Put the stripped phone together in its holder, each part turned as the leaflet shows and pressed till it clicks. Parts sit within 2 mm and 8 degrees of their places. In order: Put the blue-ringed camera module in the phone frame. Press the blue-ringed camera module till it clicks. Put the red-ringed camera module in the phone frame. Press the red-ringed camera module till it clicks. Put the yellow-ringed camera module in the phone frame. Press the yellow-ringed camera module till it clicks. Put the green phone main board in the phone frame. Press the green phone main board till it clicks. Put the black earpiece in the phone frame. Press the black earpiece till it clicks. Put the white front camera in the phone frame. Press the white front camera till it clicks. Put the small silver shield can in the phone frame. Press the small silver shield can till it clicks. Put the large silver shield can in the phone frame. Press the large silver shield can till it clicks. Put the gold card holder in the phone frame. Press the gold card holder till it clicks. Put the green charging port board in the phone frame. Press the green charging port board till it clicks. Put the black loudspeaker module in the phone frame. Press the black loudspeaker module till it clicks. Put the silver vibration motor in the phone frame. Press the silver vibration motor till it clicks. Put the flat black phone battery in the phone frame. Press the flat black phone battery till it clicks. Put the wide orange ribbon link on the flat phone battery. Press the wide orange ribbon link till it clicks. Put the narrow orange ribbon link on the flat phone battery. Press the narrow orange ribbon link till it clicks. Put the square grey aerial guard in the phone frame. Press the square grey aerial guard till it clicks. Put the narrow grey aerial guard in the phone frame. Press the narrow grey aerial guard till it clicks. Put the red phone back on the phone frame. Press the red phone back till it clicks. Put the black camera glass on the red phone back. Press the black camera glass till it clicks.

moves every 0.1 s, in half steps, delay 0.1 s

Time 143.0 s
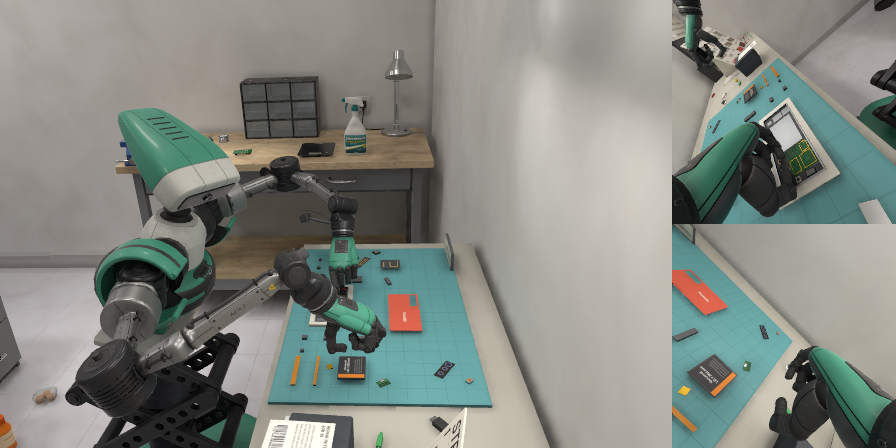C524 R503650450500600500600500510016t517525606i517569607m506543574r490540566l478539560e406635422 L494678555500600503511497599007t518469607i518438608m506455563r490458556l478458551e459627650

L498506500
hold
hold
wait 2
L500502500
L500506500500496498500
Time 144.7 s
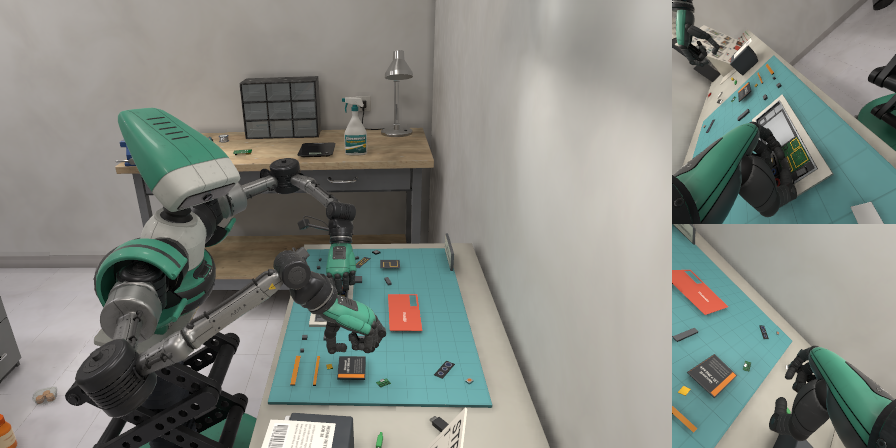C524 R503650450500600500600500510016t517525606i517569607m506543574r490540566l478539560e406635422 L494682555501600503509497600007t518469606i518438608m506455563r490458556l478458551e458628650

hold
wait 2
Lt499497499i501505498r500499500
Lt500499499i501502499
Lt500501500i500499500r500501500
Lt500502500r500501500
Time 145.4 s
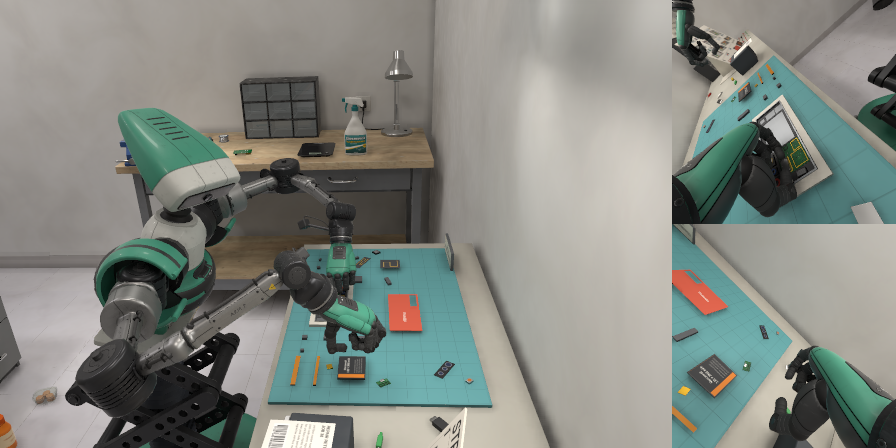C524 R503650450500600500600500510016t517525606i517569607m506543574r490540566l478539560e406635422 L494682555501600503509497600007t518469606i518438608m506455563r490458556l478458551e459628650

Lt500503500i499497500
hold
L500498500
L500496500
L500494500
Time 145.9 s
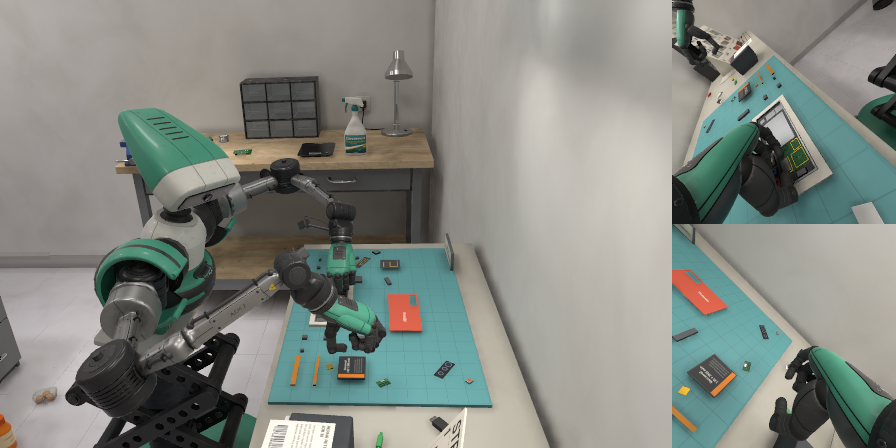C524 R503650450500600500600500510016t517525606i517569607m506543574r490540566l478539560e406635422 L494681555501600503509497600012t518472606i517435608m506455563r490458556l478458551e459628650

L498494500m500501505r500500503l500502504
L499496502500498500500t500499500m500502507r500501503l500501503
Lm500501507r500501507l501502505
L500500500m500500506
Lt500498500i501503500m500499505r500501506l501501505
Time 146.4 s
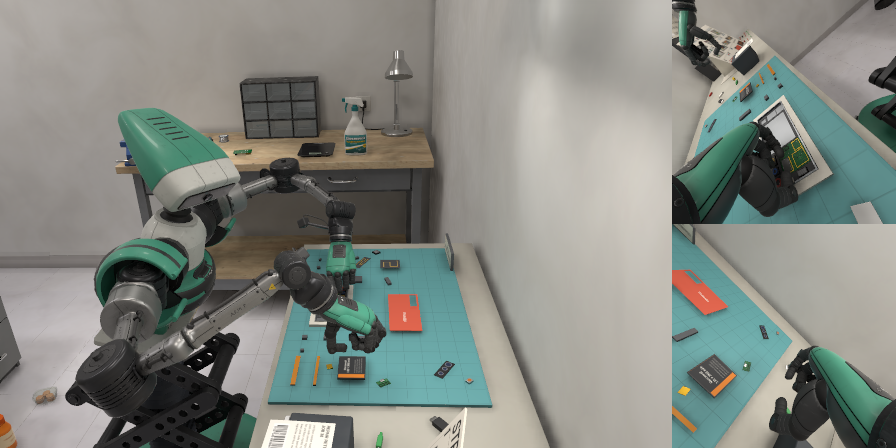C524 R503650450500600500600500510016t517525606i517569607m506543574r490540566l478539560e406635422 L494681555501600503508497600010t518471606i517435608m506457571r490459563l479461556e458628650

Lt500495500i501505500
L500500502498500500500i501505500m500500501r500500502
Li500505500
L500500502i500505500
Lt500498500i501505500
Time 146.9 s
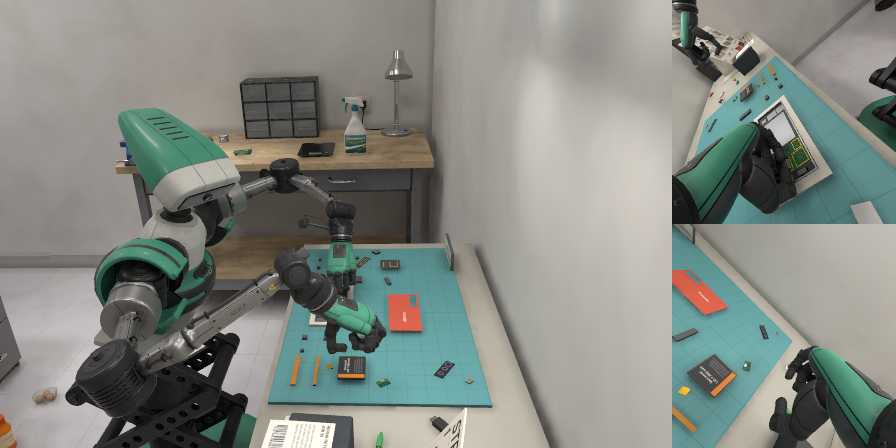C524 R503650450500600500600500510016t517525606i517569607m506543574r490540566l478539560e406635422 L494681555500600502508498600002t518466606i518442608m506457574r490460566l479461559e458628651

L500500502498500500500t500498500i501505500
Lt500497500i501505499
L500500502t500497500
L500500502498500500500t500497500
L500500502t500496500
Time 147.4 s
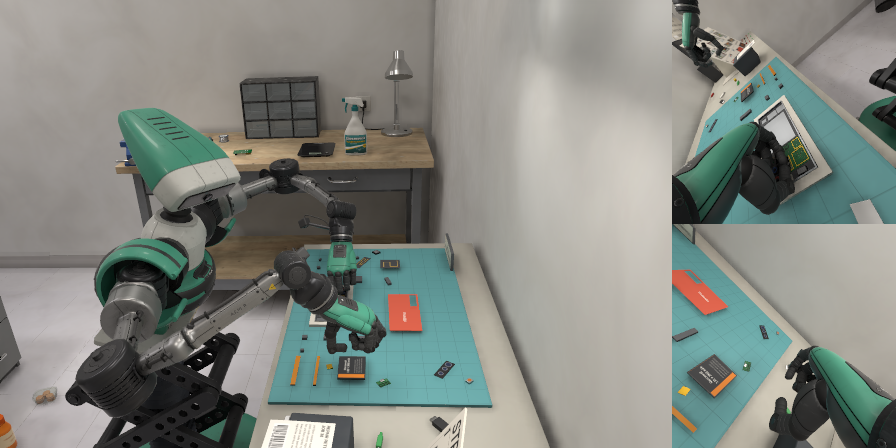C524 R503650450500600500600500510016t517525606i517569607m506543574r490540566l478539560e406635422 L495681556500600501508499600000t518462607i520448608m506457574r490460566l479461559e458629651

Lt500496500
L500500502t500495500
Lt500498498i500502499r500500499
Lt500497497i500504498m500500498r500500498l500500498
Lt501495496i501507496m500500497r500500497
Lm500500497r500500497l501500497
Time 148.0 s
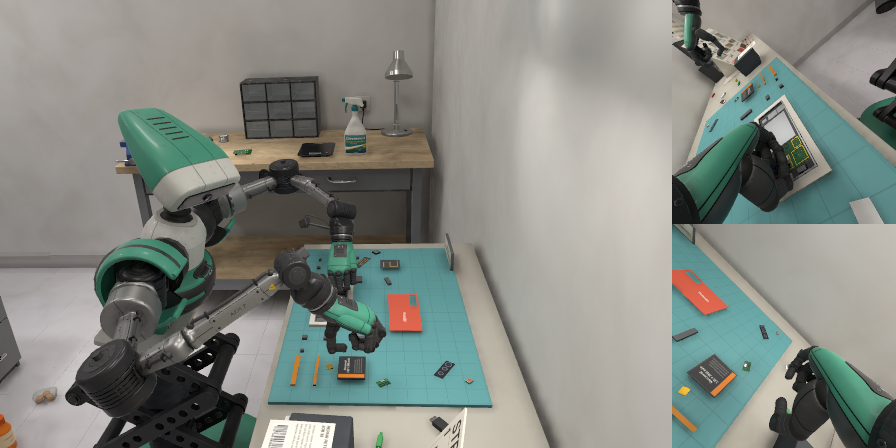C524 R503650450500600500600500510016t517525606i517569607m506543574r490540566l478539560e406635422 L495681556500600501508499600000t517460606i519449607m507457573r490460565l479461558e458629651

Lt501494497i501506497m500500497r500500497
Lm500500497r500500497l501499498
Lm500500497r500500497l500500498
L500500502499500502500m500500497r500500497l500500498
Lt501496498i501504498m500500497r500500497l500500498
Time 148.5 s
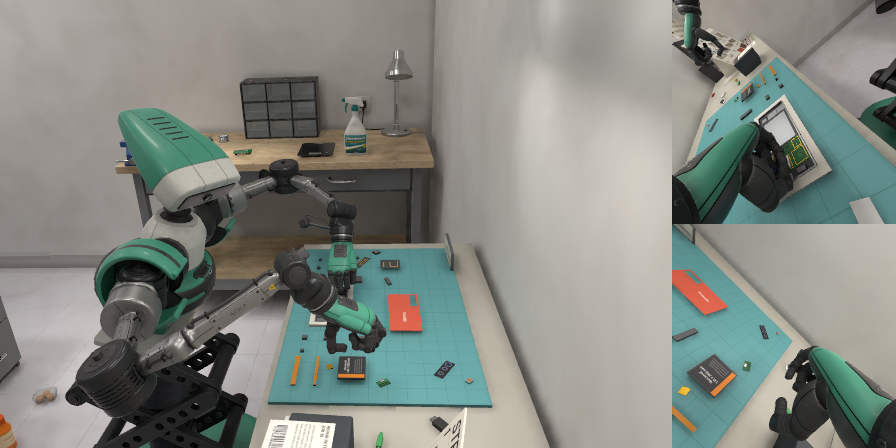C524 R503650450500600500600500510016t517525606i517569607m506543574r490540566l478539560e406635422 L495681556500600500508500600000t518460606i519450607m507456568r490460560l479460555e458629652

L500504502t500499499i500501499m500500497r500499498l500499498
L500508500500502500500m500499499r499498500l500499499
L500512500m500500501l500499501
L500516500t501496498i501503499r500499501
L499518502t501494497i501505498m499500500r500499500
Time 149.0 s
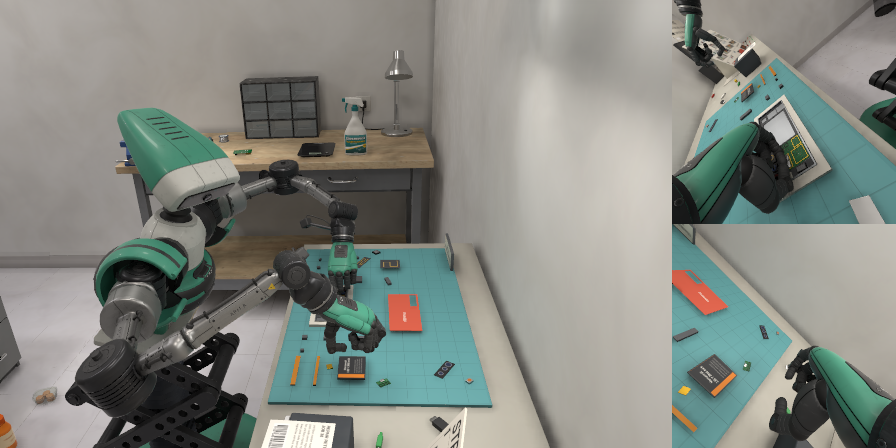C524 R503650450500600500600500510016t517525606i517569607m506543574r490540566l478539560e406635422 L495682556499600499509501600000t518461605i520450606m507456566r490458559l479459553e458630651

L499522502m500499498r500499498l500500499
L497526503t500493498l500499498
L497530505m500499498r500499498
L502500501500500500500
L500500502502500501500m500500499r500500499l500500499
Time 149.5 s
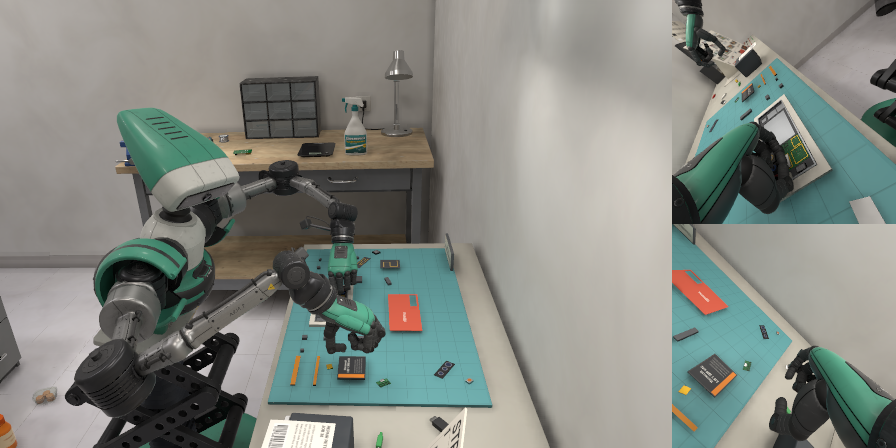C524 R503650450500600500600500510016t517525606i517569607m506543574r490540566l478539560e406635422 L495682556499600499509501600000t518460605i520449605m506455564r490457557l478458552e458630652

Lt501494498
Lm500500499
hold
hold
L498492500i501506497
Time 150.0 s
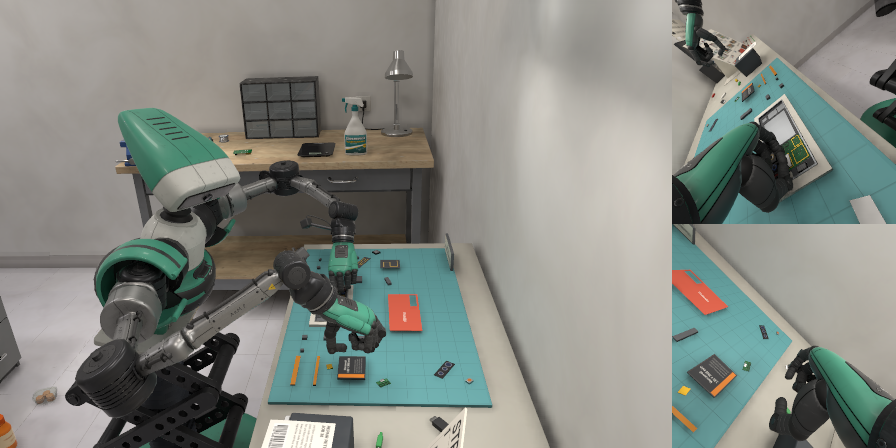C524 R503650450500600500600500510016t517525606i517569607m506543574r490540566l478539560e406635422 L495682556499600499508501600000t517459606i520449607m506455563r490457556l478458551e458630652

L498480500
R500500500 L498482500
L498492500
hold
hold
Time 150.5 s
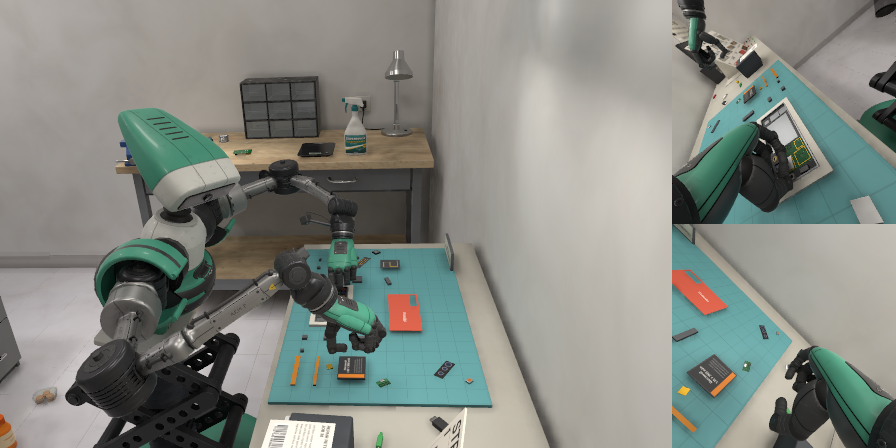C524 R503650450500600500600500510016t517525606i517569607m506543574r490540566l478539560e406635422 L495679556499600500509500600000t517459606i521450607m506455563r490457556l478458551e457629652

L497494505500512500500
L494486510500524500500t500499499i499501499m500501503r500501502l500501501
L491486514500538500500t500508500i498491500m500502507r500503504l501501503
L486490520500548500500t499513499i497482501m500501507r500502508l501503506e509498488
L484494520500556500500t500514501m500500506r500501507l501502507
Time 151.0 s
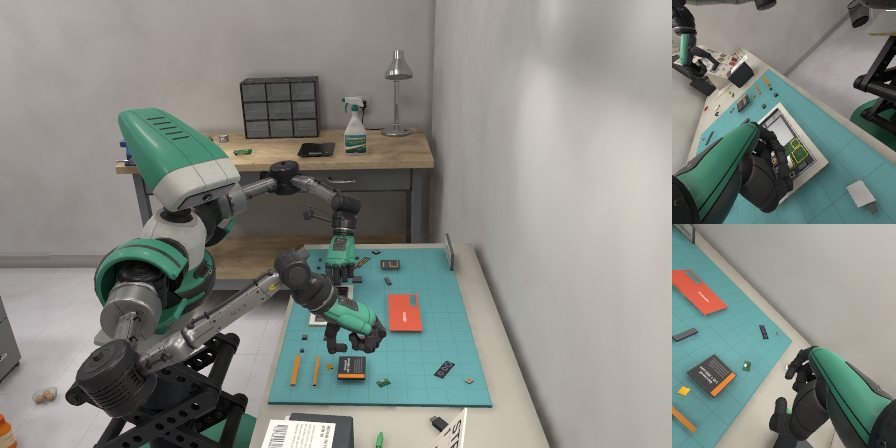C524 R503650450500600500600500510016t517525606i517569607m506543574r490540566l478539560e406635422 L493676559499600500530501595000t517464606i519444607m506457568r490460559l478460553e459630650

L483496523502560500500i498490500m500500506
L483500523502560500500t500504501r500500502
L485498522500560500500r500500501
L485500524500560500500e517500475
L483500525502560500500e515496476
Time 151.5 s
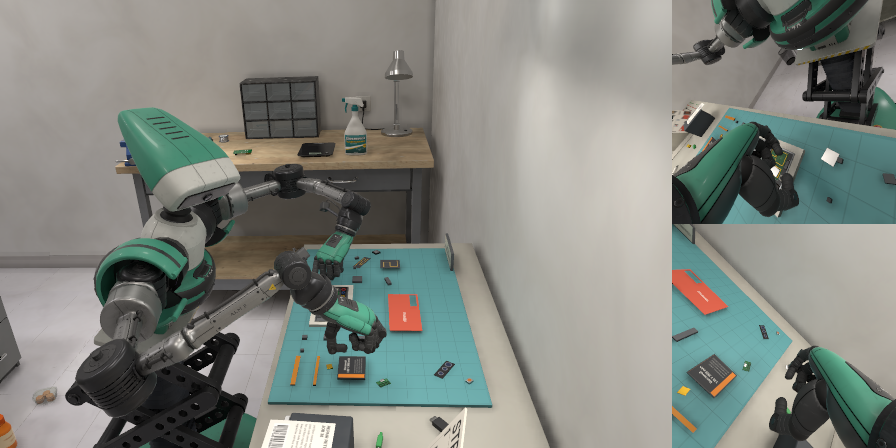C524 R503650450500600500600500510016t517525606i517569607m506543574r490540566l478539560e406635422 L489676565500600500576500565016t517475607i517431607m506457575r490460566l479461559e463631645

L483500523502560500500e515498476
L483500523502560501500e513500478
L483502523502560501500e512500481
L485502524500560500500e508498484
L485504522500556500500e507498486
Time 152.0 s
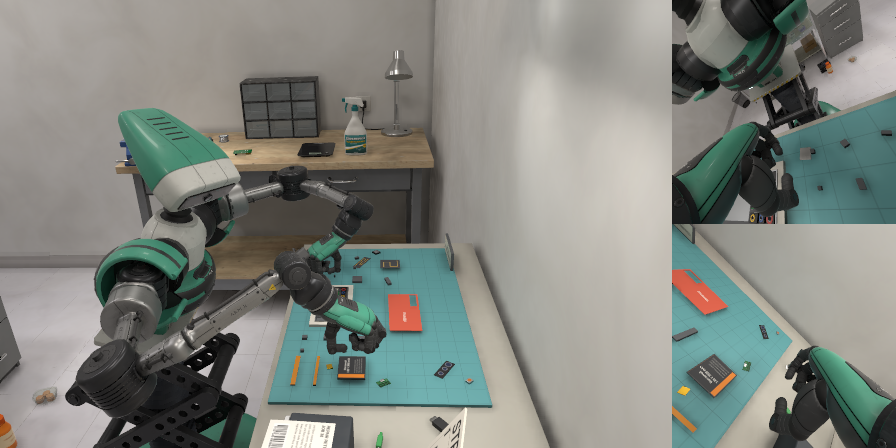C524 R503650450500600500600500510016t517525606i517569607m506543574r490540566l478539560e406635422 L484676571500600500599500514016t517475607i517431607m506457575r490460566l479461559e466631640

L486506520502548500500e504492491
L489508515502538500500e502478491
L492508510502528500500e501474494
L495508505500516500500e499480496
L497508503500508500500e500490498
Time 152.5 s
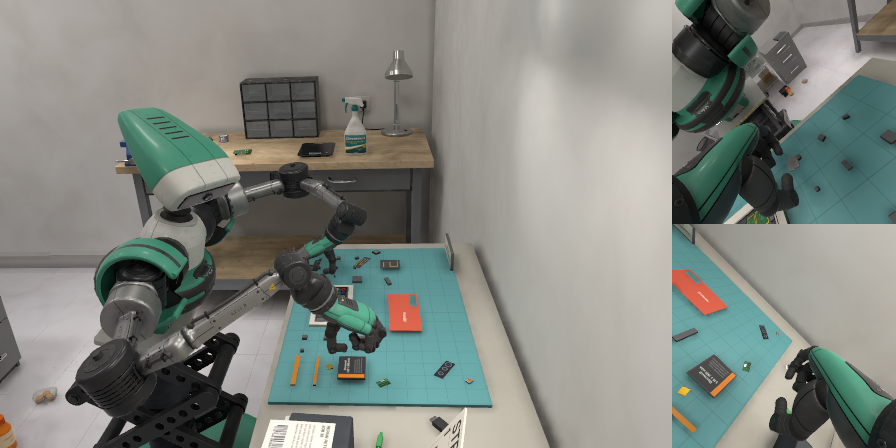C524 R503650450500600500600500510016t517525606i517569607m506543574r490540566l478539560e406635422 L481678576500600500597500477016t517475607i517431607m506457575r490460566l479461559e466627638

L499504502e500492498
hold
L500500500
hold
hold
L494508501
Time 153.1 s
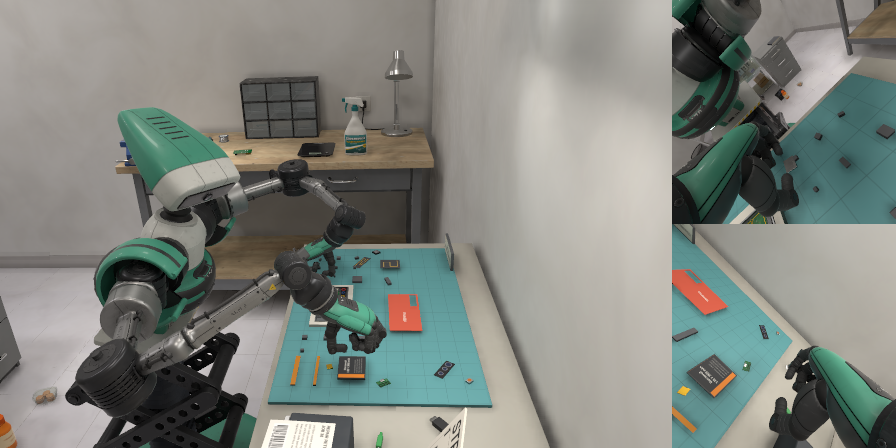C524 R503650450500600500600500510016t517525606i517569607m506543574r490540566l478539560e406635422 L481679576500600500597500475016t517475607i517431607m506457575r490460566l479461559e466626638

L492516502
L495518503500498500500
L499512502
L500508500
hold
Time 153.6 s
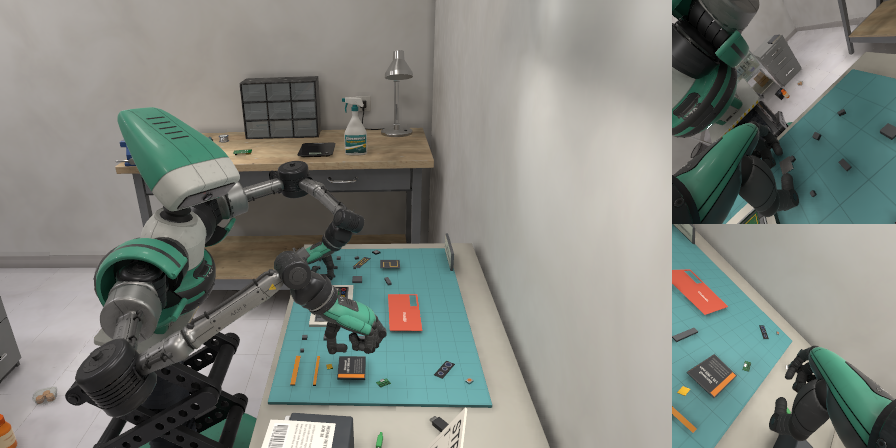C524 R503650450500600500600500510016t517525606i517569607m506543574r490540566l478539560e406635422 L480683577500600500597500475016t517475607i517431607m506457575r490460566l479461559e466628639

hold
L498500500
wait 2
Lt500497500i500502501
Lt501495500i501505501
Li501505500
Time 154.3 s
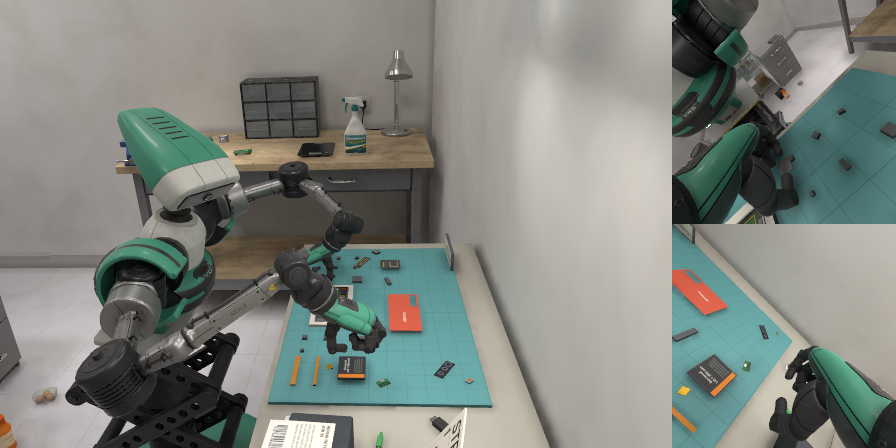C524 R503650450500600500600500510016t517525606i517569607m506543574r490540566l478539560e406635422 L480683576500600500597500475013t517472607i517432608m506457575r490460566l479461559e466628639

Lt500497500i500505500
Li500505500
Lt500499500i501505500
Lt500498500i501505500
Lt500501499i500501499
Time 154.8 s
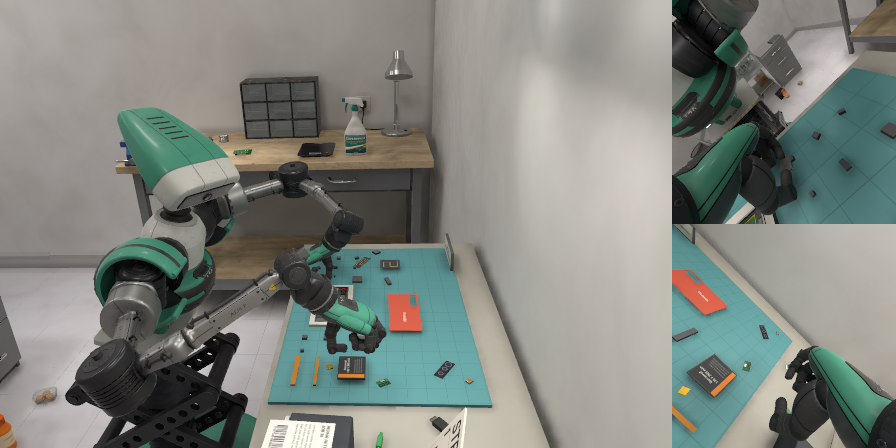C524 R503650450500600500600500510016t517525606i517569607m506543574r490540566l478539560e406635422 L480683576500600500597500475007t518470607i518439608m506457575r490460566l479461559e466628639

Lt500498498i500503498m500500499r500500499
Lt501496497i501505497m500500497r500500497l500500498
Lt501494497l501500497
Li501506497m500500497r500500497
Lt500495498m500500497r500500497l501499497
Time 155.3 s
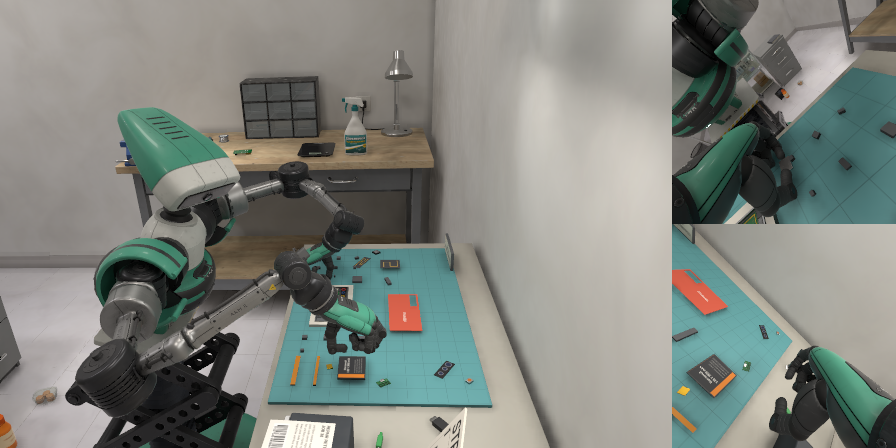C524 R503650450500600500600500510016t517525606i517569607m506543574r490540566l478539560e406635422 L480683576500600500597500475007t518469606i518438608m506457571r490460563l479461557e466628639

Lm500500497r500500497
hold
Lm500500497r500499497l500500498
L500494500
L500486500500498500500m500500497r500499497l500500498
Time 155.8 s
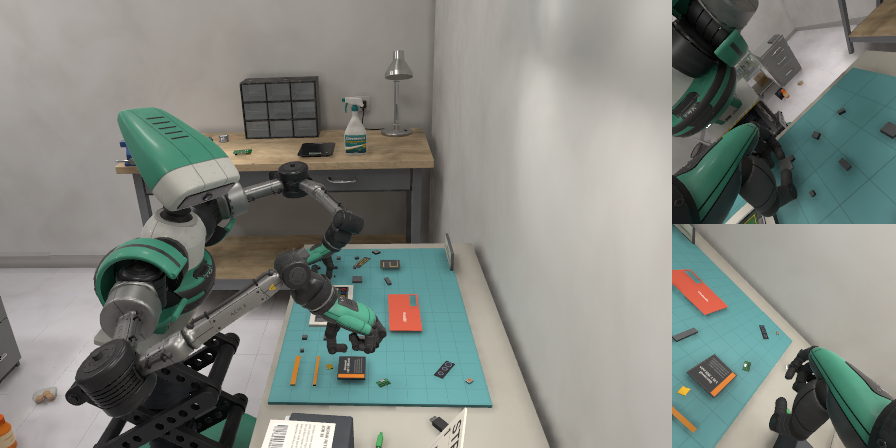C524 R503650450500600500600500510016t517525606i517569607m506543574r490540566l478539560e406635422 L480682576500600500597500475007t518469607i518439608m507457567r491459558l479460553e466628639

L501476496500490500500
L504472491500478500500t500495497m500500497r499499499l500499499
L507476484500462498500
L508482480500450498500e493490512
L509488477500442498500m500498499r500499499l500499499e491490514
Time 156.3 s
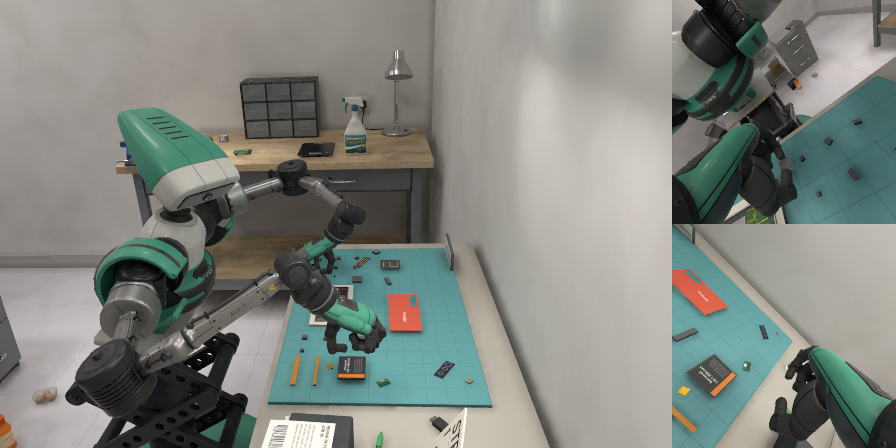C524 R503650450500600500600500510016t517525606i517569607m506543574r490540566l478539560e406635422 L482677573501600500600499502007t518469607i518439608m507457563r490458557l479459552e465626640

L509492477501440498500e488496519
L509494475501440498500e486494520
L509498475500440498500
L509500475499438496500
L509500475501438496500
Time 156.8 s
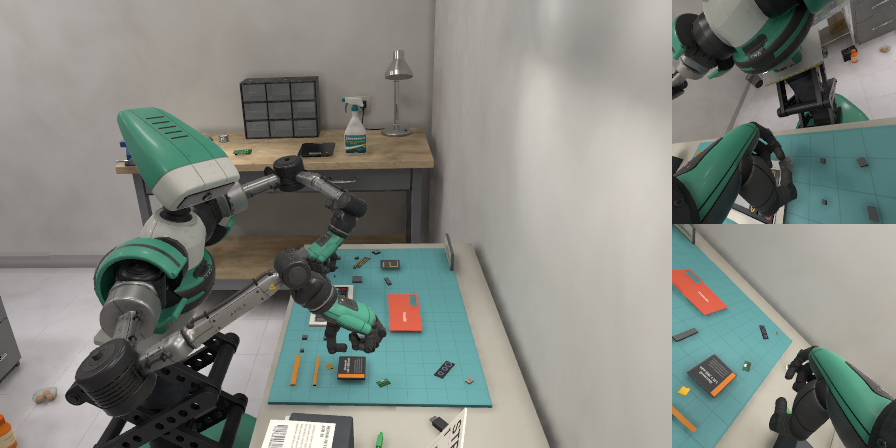C524 R503650450500600500600500510016t517525606i517569607m506543574r490540566l478539560e406634422 L484676566502600503583497556008t518469607i518439608m507455563r490458556l478459551e461625645

L509500475501440498500e484490520
L510500475501440498500e486490518
L510500475501440498500e484488518
L509502475501440498500e485488516
L507504478501444498500e487488513
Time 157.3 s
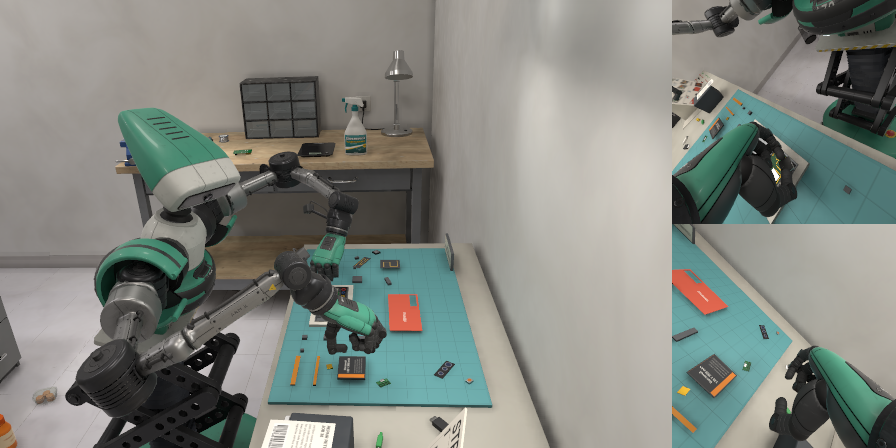C524 R503650450500600500600500510016t517525606i517569607m506543574r490540566l478539560e406635422 L487676560501600507539493592008t518469607i518439608m507455563r490458556l478459551e458622649

L508508480500450498500e491488506
L507506484500460498500
L504508489502472500500
L503512493500484500500
L501510498500494498500
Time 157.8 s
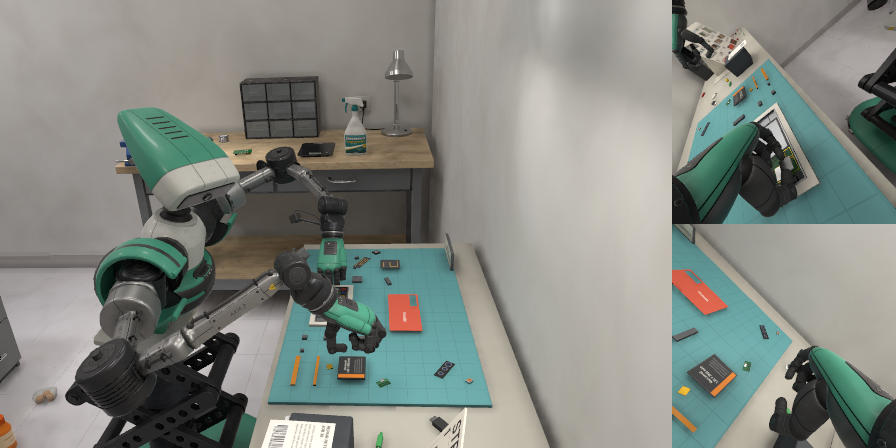C524 R503650450500600500600500510016t517525606i517569607m506543574r490540566l478539560e406635422 L489678556499600508507492599008t518469607i518439608m507455563r490458556l478459551e457619650

L500506500
L500502500
hold
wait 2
L498502500500502500500
L498506499502506500500
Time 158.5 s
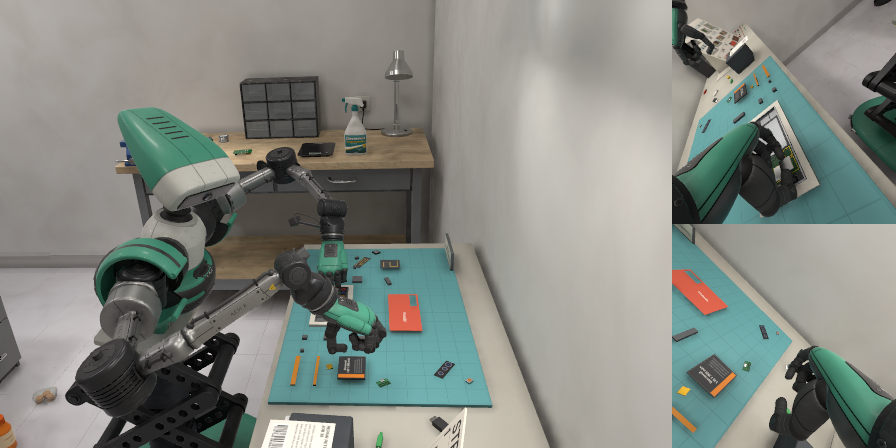C524 R503650450500600500600500510016t517525606i517569607m506543574r490540566l478539560e406635422 L489679556500600508507492599008t518469607i518439608m507455563r490458556l478459551e457620650

L500508498502506500500
L500506498
L500506500
L498506500
L500504500
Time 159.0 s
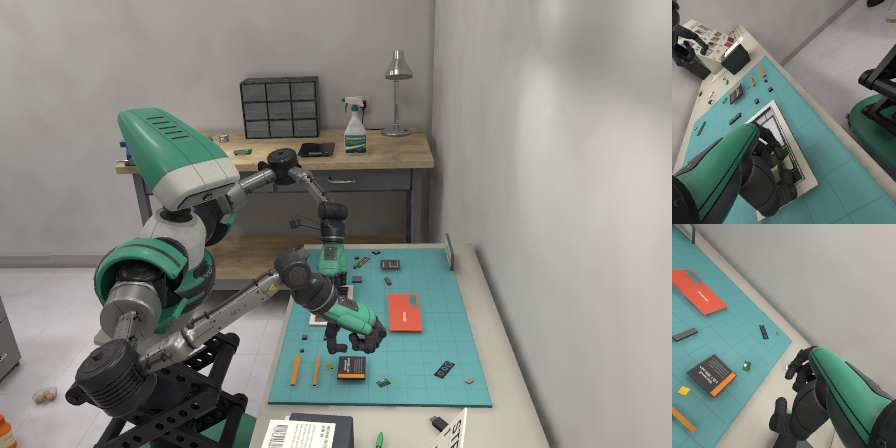C524 R503650450500600500600500510016t517525606i517569607m506543574r490540566l478539560e406635422 L488681555500600509510491599008t518469607i518439608m507455563r490458556l478459551e458620649

L500504500
hold
L500500500
hold
hold
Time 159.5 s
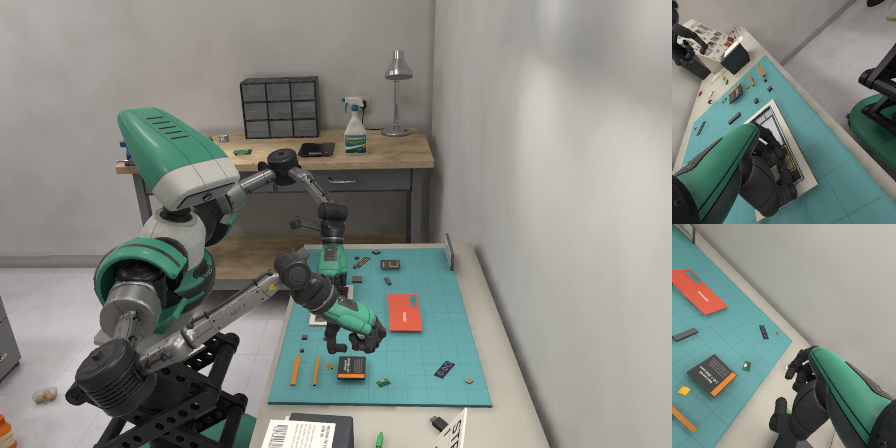C524 R503650450500600500600500510016t517525606i517569607m506543574r490540566l478539560e406635422 L489682555500600509510491599008t518469607i518439608m507455563r490458556l478459551e458621649

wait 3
Lt499497498i501504498
Lt500499499i500501499
Lt500501500i500499500
Lt500502500
Lt500503500i500498500
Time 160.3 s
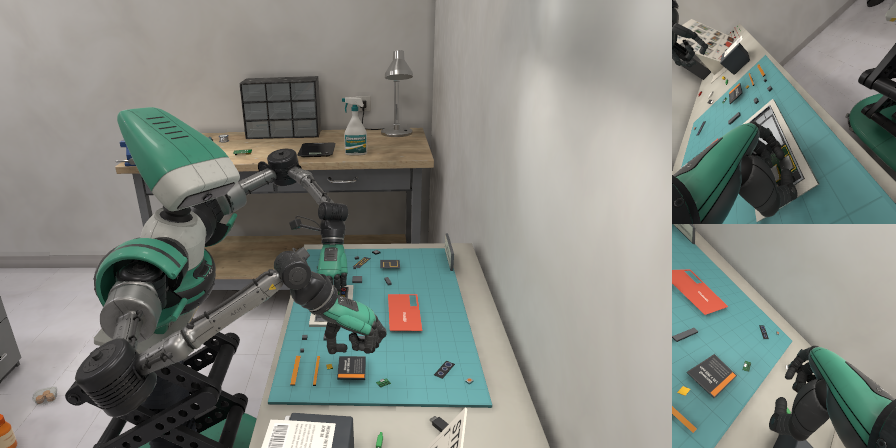C524 R503650450500600500600500510016t517525606i517569607m506543574r490540566l478539560e406635422 L489682555500600509510491599008t518470606i518438607m507455563r490458556l478459551e458621649

Li500498500
L498498500
L498494500
L500492500i500499500m500500501r500500501l500500501
L500494500m500501505r500500503l500501503
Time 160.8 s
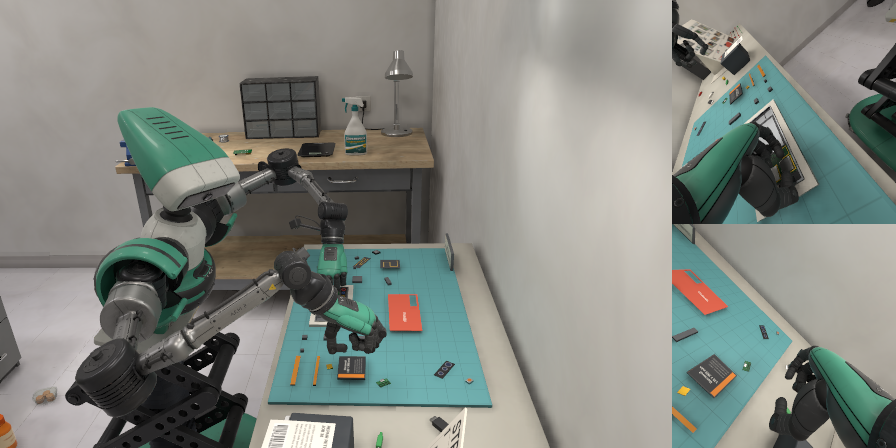C524 R503650450500600500600500510016t517525606i517569607m506543574r490540566l478539560e406635422 L488681555500600509510491599012t518472607i518436607m507455563r490458556l478458551e457620649

Lt500499500m500502507r500501504
Lt499499500m500502508r500502507l501502505
Lm500500506l500500503
Lt500497500i500503501m500500505r500501505l501501505
L500500502498500500500t500495500i500504501r500500503
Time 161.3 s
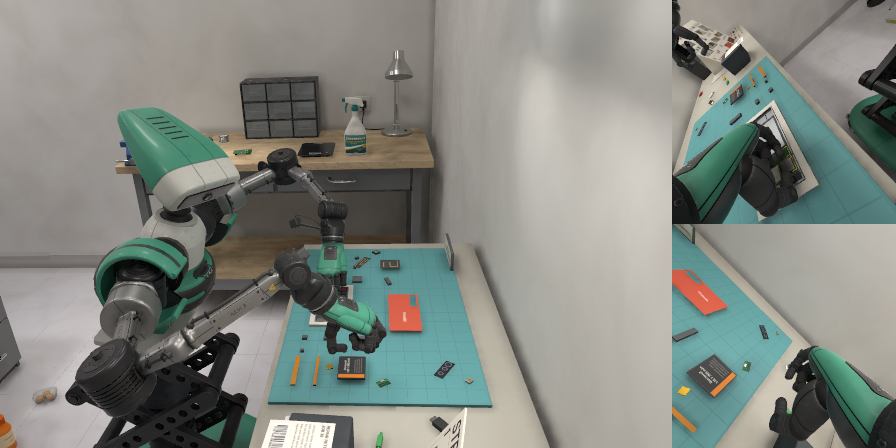C524 R503650450500600500600500510016t517525606i517569607m506543574r490540566l478539560e406635422 L489681555500600509510491599010t517471607i518436608m507457573r490460564l478460557e457620649

L501500504496500501500i500505500
L501500504496500499500t500497500i501506500
L501500504496500499500i500501500
L499500502494500501500t500498500
L499500502494500501500t500498500
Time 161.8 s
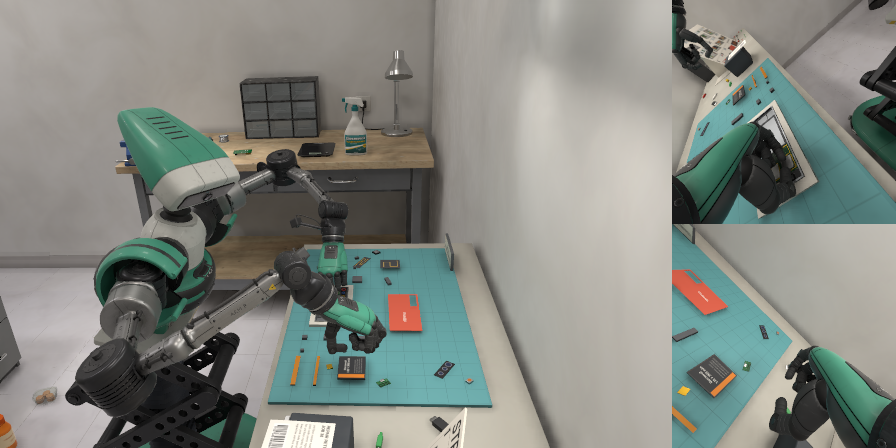C524 R503650450500600500600500510016t517525606i517569607m506543574r490540566l478539560e406635422 L489681556500600505510495599002t518466607i518441608m507457575r490460566l479461559e456622651

L501500504496500501500t500497500
L501500504496500501500t500497500
L501500504496500501500t500497500
L500500502496500499500
Lt500498500
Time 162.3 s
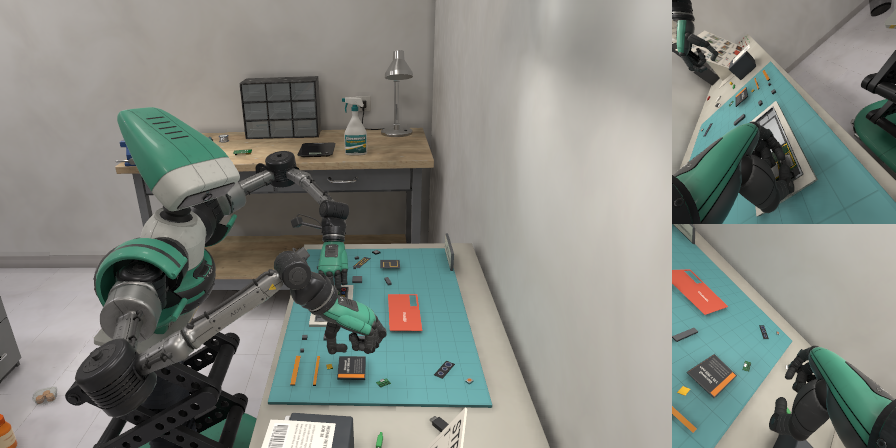C524 R503650450500600500600500510016t517525606i517569607m506543574r490540566l478539560e406635422 L489681557500600501510500600000t518462607i518440608m507457575r490460566l479461559e455624653

Lt500497500
Lt500496500
Lt500501499i500501499
Lt500499498i501504498m500500499r500500499l500500499
Lt500497497i501506497m500500497r500500497l500500498
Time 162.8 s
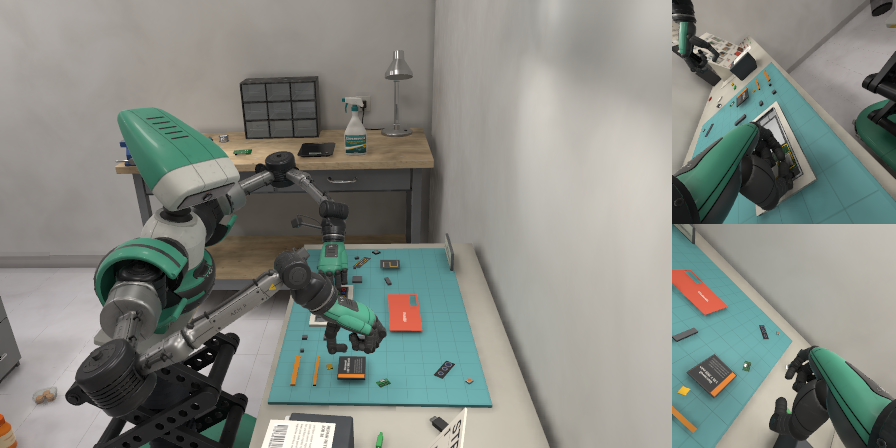C524 R503650450500600500600500510016t517525606i517569607m506543574r490540566l478539560e406635422 L489681557500600500510500600000t518459606i518441607m507457575r490460566l479461559e455624653

Lt501495497i501506498l501500497
L498500500500500502500t500499501i500503501m500500501r500500501l500500501
L498502500i500503502
L499506502i500503501
L499510502i500501500
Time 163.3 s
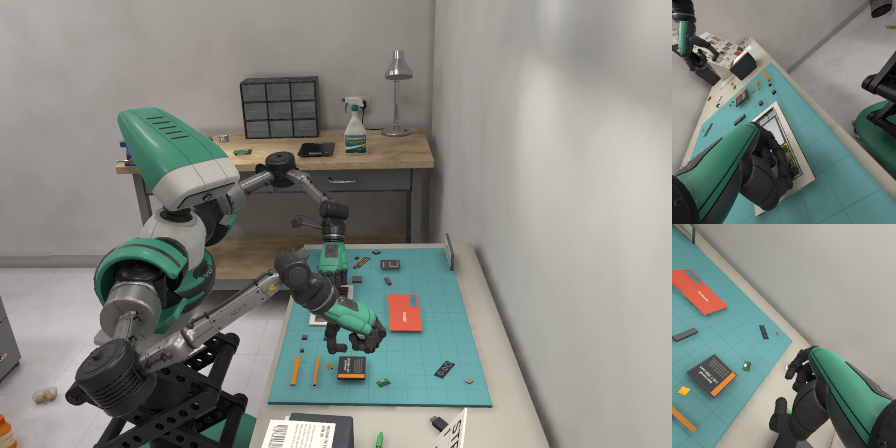C524 R503650450500600500600500510016t517525606i517569607m506543574r490540566l478539560e406635422 L489681557499600500510500600000t518458606i519446608m507457574r490460566l479461559e455624653

L499514502t500498499i500502499m500499498r500500498l500500498
L499518502t501495497i501504498m500500497r500500497
L499522502t501494497i501505498m500500497r500500497l501499497
L499524504m500500497r500500497
L497526507m500500497r500500497l501499498
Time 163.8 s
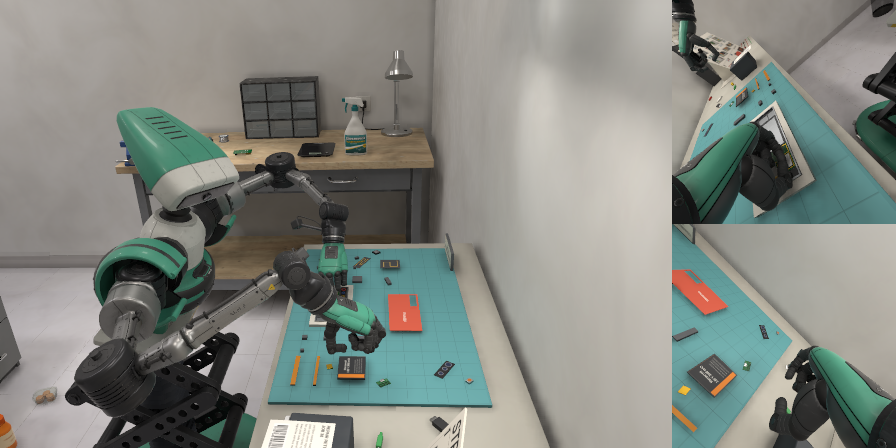C524 R503650450500600500600500510016t517525606i517569607m506543574r490540566l478539560e406635422 L489682556500600500509501600000t518457605i519446606m507457571r490460562l479460556e455625653

L502500501500500500500m500500497r500500497l500500498
L500500502
Lm500500497r500499497l500500498
Lm500500497l500499498
Lm500500497r500499498l500499498
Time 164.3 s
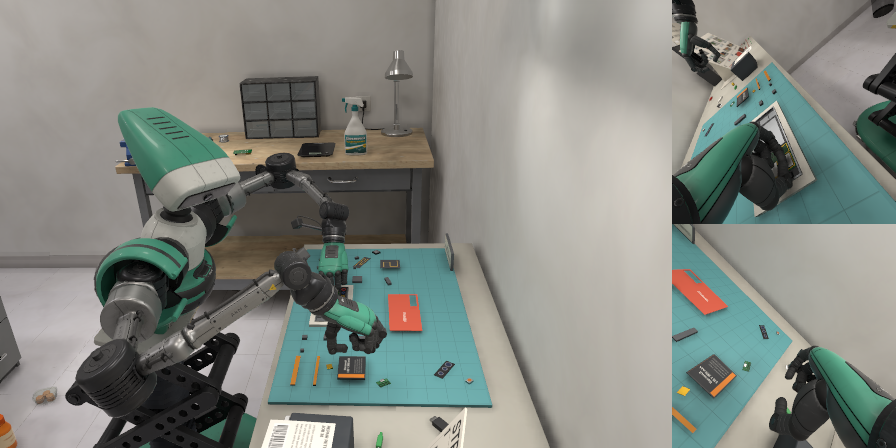C524 R503650450500600500600500510016t517525606i517569607m506543574r490540566l478539560e406635422 L489682556500600499509501600000t518457606i519447607m507456566r490459558l479460553e455625654

Lm500499497r499499498l500499498
hold
L499496502502502501500t500497498i500503499m500499498r500499498l500499498
L499482502t500498499i500502500m500500501r500499500l500500501
L500480502t501495497i501504498r500499501
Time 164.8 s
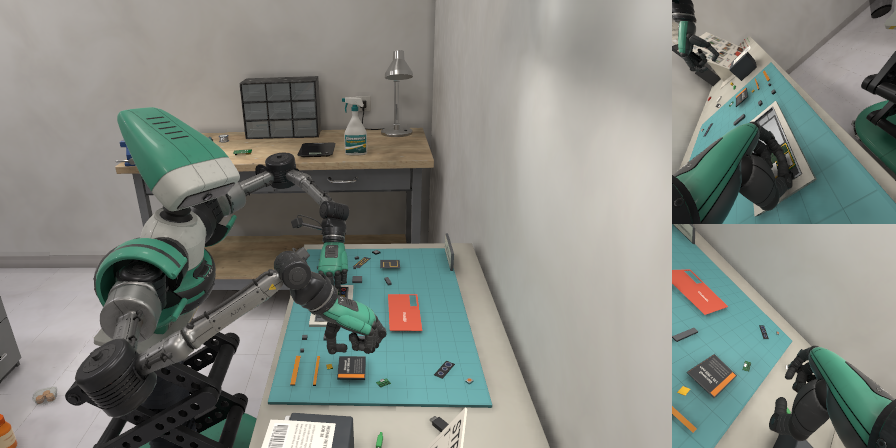C524 R503650450500600500600500510016t517525606i517569607m506543574r490540566l478539560e406635422 L489680557499600500510500599000t517457606i519446607m507455563r490458556l478458551e455624653

L500488500i501505497m500500501l501500501
Lr500499500
Li501505498m500499499r500500499l500500499
Lr500500499l500500499
R497508505500494500500t500501500i500499500 L500488502t501497498i501502499m500500501r500501500l501500500
R495520512500484500500t501506498i501494498m500500498r500500499l501500498 L501470506500498500500t500506501i499494500m500501505r500501502l500501501
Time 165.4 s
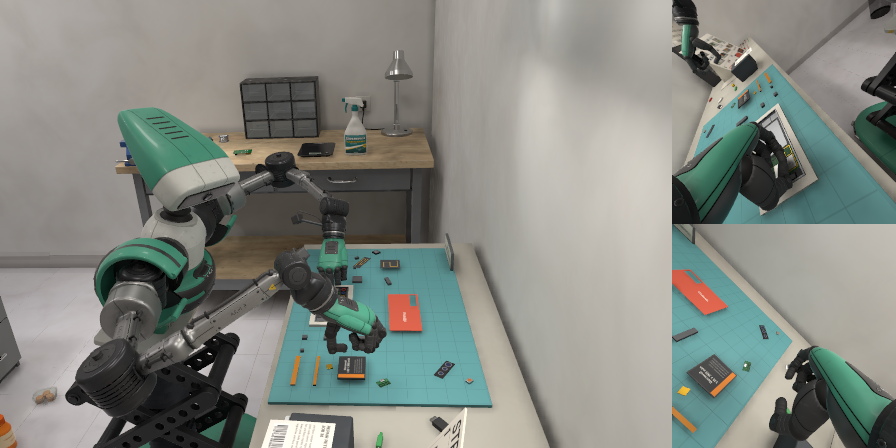C524 R503650450500600500599500510016t517525606i517569607m506543574r490540566l478539560e406635422 L489679557499600500510500599000t518457606i520447607m507455563r490457556l478458551e455624653

R491530521500468500500t500502500i500498500m500501500r500500501l501500500 L513454522500492500500t499515502i498486501m499502508r500501505l500501504
R485534530500454500500t501505499i501496499m500500499r500500499l500500499 L529448543500484500500t499516502i497485501m499500506r500502508l501502507e474484522
R482532537500444500500t501510497i502491496m500500497r500500498l500501498 L542458564500478500500i498491500m500500506l501502506e468488528
R481530541502440500500t500499500i500499500m500500501r500501500l500501500 L549476579500474500500t500505500m500500504r500501505e463500533
R483530541502438500500t500496502i499504502r500500501l500500501 L555490584500472500500t500502499r500500502l500500502
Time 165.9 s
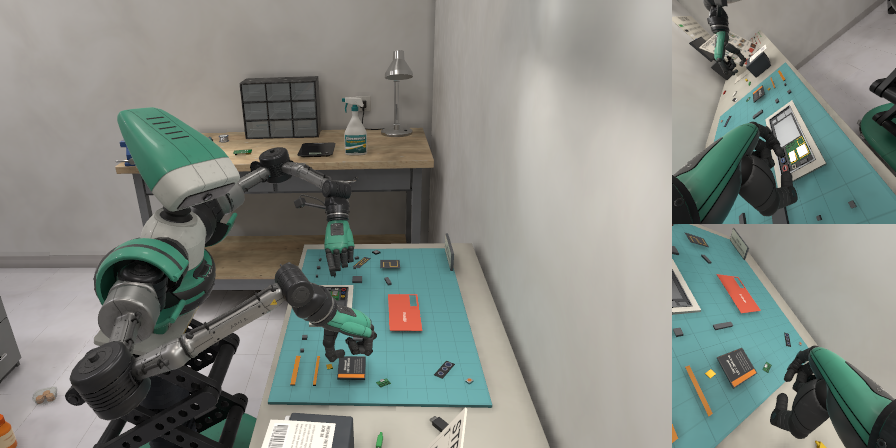C524 R500658458500600500588500547003t518534604i519560604m506544572r490540564l479539558e404636422 L496668568499600500497500600015t517474608i517432608m506456573r490460565l479461558e448622660

R483530539502438500500m500500502r500500502 L557498585502470500500
R481528540500436500500m500500501 L557500585502470500500
R481528541500436500500 L557498585502470500500
R481528541502438500500 L557498585500470500500e479502515
R481530541502438500500 L557500585500470500500
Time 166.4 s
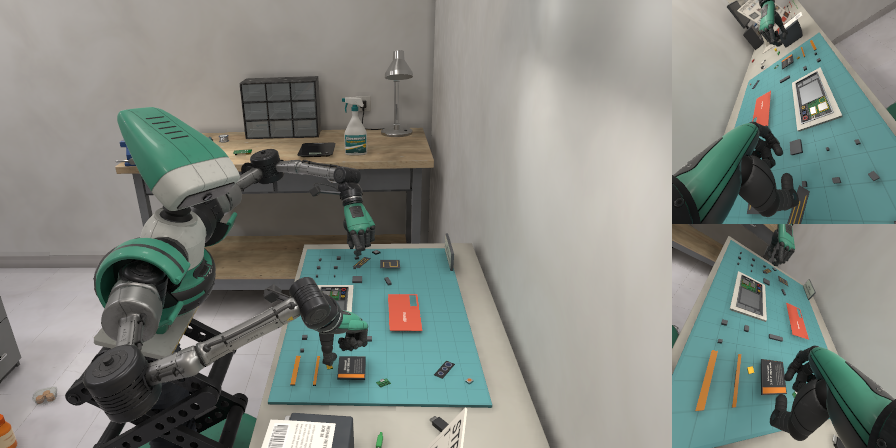C524 R495667469500600500546500589011t518528606i518566607m506544574r490540566l478539559e410639424 L511667591499600500469500595016t517475607i517431607m506456574r490460566l479461560e441624666

R482530537500442500500 L552500580502472500500
R484532535500446500500 L548500573502476500500
R488530529500456500500 L541498560501480498500
R491528523500466500500e523506509 L530500546501484498500
R493522514500480500500 L520500530500488500500
